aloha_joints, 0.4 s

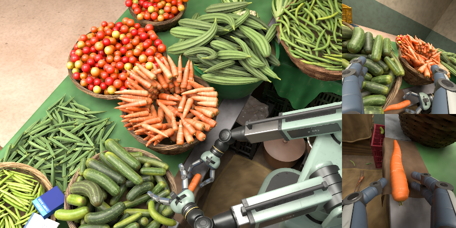R joints -18 57 134 71 -46 -30, 537 166 22, 22 79 -57, 97 -10 23, 48, tips 0 -33 145, 12 32 147, -12 32 147. L joints 45 85 18 74 -72 21, 559 366 362, 85 -45 -27, -36 -87 34, 126, tips 0 75 145, 12 -74 147, -12 -74 147. Torso joints 432. Camera 189 888 1728, 30 -48 -83, -87 -49 -4
[0.780, 1.484, 0.018, 1.299, -1.261, 0.369, 1.00, 0.000, 0.075, 0.145, 0.012, -0.074, 0.147, -0.012, -0.074, 0.147, -0.315, 0.986, 0.134, 1.242, -0.808, -0.531, 0.38, 0.000, -0.033, 0.145, 0.012, 0.032, 0.147, -0.012, 0.032, 0.147, 0.432]

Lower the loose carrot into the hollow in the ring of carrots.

[0.780, 1.484, 0.018, 1.299, -1.261, 0.368, 1.00, 0.000, 0.075, 0.145, 0.012, -0.074, 0.147, -0.012, -0.074, 0.147, -0.312, 0.985, 0.135, 1.240, -0.810, -0.534, 0.34, 0.000, -0.029, 0.146, 0.012, 0.028, 0.147, -0.012, 0.028, 0.147, 0.432]
